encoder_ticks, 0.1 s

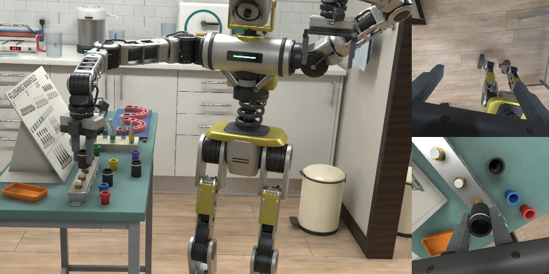R joints 89 43 -96 59 -87 84 -159, 561 -348 99, 0 0 -100, 7 100 0, 29. L joints -13 130 43 106 135 -99 40, 338 272 389, 0 0 -100, 0 -100 0, 110. Torso joints 473. Base. Camera 1832 334 626, -92 -24 -30, -27 96 5
3059,2536,952,2722,1061,2998,233,29,1896,3527,2537,3252,3579,923,2500,110,473,0,0,2048

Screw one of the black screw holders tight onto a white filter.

3046,2534,950,2713,1055,2982,201,0,1896,3527,2537,3252,3579,923,2500,110,473,0,0,2048
